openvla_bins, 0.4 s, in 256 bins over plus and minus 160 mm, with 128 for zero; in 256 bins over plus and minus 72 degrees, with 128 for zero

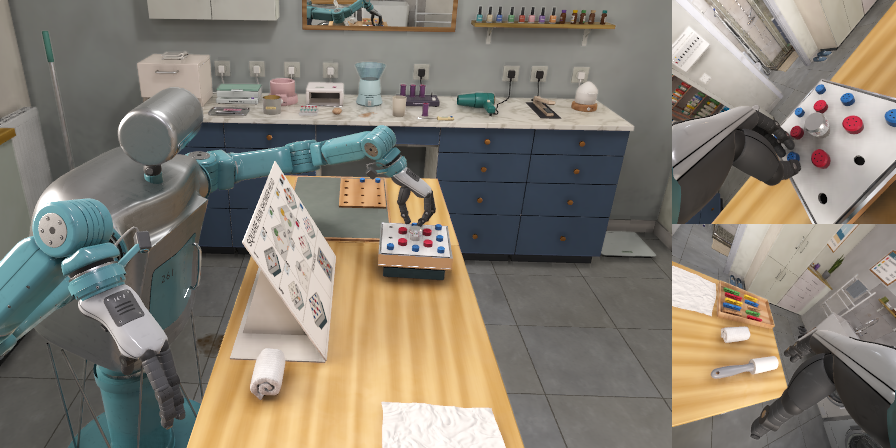R -235 207 741, -1 90 44, 71 32 -63, 96, tips 15 -12 123, 21 106 124, 4 106 125. L 203 -11 1525, -1 90 44, -97 -11 21, 17, tips 17 -31 124, 24 -63 125, 4 -63 125. Base. Camera 1588, 1 -90 -44

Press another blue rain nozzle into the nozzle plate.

128 128 128 128 128 128 255 128 128 128 128 128 128 128 128 128 124 90 140 128 121 124 59 126 131 129 127 126 128 129 127 128 128 128 128
